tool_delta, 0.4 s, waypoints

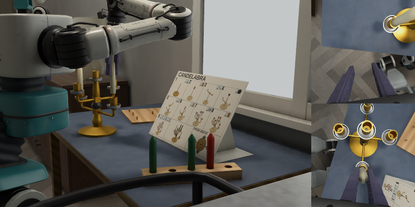R -162 141 1327, -12 98 16, 79 0 61, 19. L -469 183 1512, 0 100 0, 70 0 -71, 44. Base. Camera 401, 0 19 98, 100 0 0

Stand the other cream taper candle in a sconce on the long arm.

R498501509500500500481 L500500500 B500500500
